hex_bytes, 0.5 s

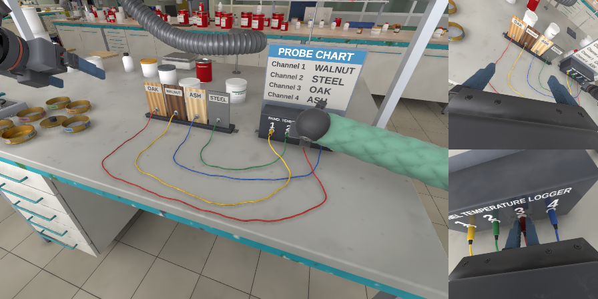R 287 422 644, 26 66 71, 94 0 -34, 12. L -339 162 499, 24 59 77, 97 -22 -13, 110. Camera 1376, 0 59 81, 100 0 0

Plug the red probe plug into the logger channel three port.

7DC8017F6800800800FEE8037FD80D800800800000
